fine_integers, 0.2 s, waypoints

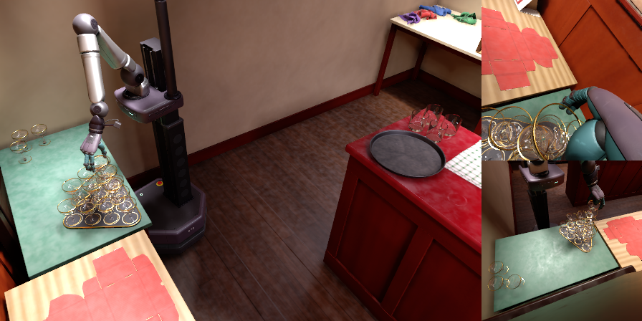R 437 246 334, -1 0 -100, 90 43 0, 81, tips 15 -1 125, 24 95 126, 6 95 125, -10 43 56, -22 42 51. Base. Camera 893 1605 1483, -53 -53 -66, -71 70 0
43685,24562,33399,-16675,-26550,11,8058,1536,-85,12451,2356,9469,12558,588,9476,12535,-1005,4291,5575,-2178,4194,5053,0,0,0

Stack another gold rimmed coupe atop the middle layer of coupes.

43657,24546,32621,-16670,-26555,-3,6559,1557,1192,12550,2330,8842,12636,642,9016,12532,-1017,4317,5558,-2138,4194,5049,-6,-10,0
